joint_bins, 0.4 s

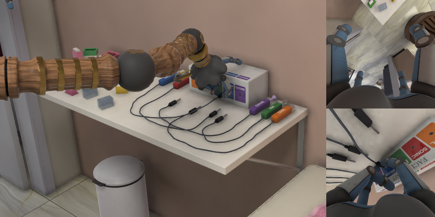R joints 35 83 -96 61 70 -55 33, 997 -316 940, 50 0 -86, 86 0 50, 84, tips 0 35 122, 13 0 178, 0 139 161, -15 0 177. L joints 71 107 -81 86 -73 99 -72, 662 543 1244, 0 0 -100, 0 -100 0, 195, tips 0 110 179, 110 0 179, 0 -110 179, -110 0 179. Torso joints 335. Base. Camera -385 -1433 1783, 62 64 -45, 69 -72 -7

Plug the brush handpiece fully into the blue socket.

117 128 129 106 136 131 115 110 128 128 128 128 128 128 128 128 128 128 128 128 128 128 128 128 128 128 128 255 128 128 128 128 128 128 128 128 128 128 128 128 129 128 128 128
